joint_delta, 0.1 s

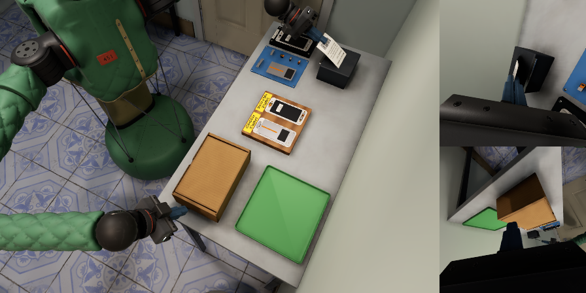R joints 94 56 -83 102 122 -65 -42, 788 -191 145, 6 68 -73, -100 9 -1, 0. L joints 127 98 -120 136 -146 65 -23, 638 559 131, 86 28 -42, -40 -13 -91, 0. Torso joints 460. Base. Camera 1064 -232 996, -37 26 -89, 66 75 -6

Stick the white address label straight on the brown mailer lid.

R500500500499500500499500 L500472520515515535520501
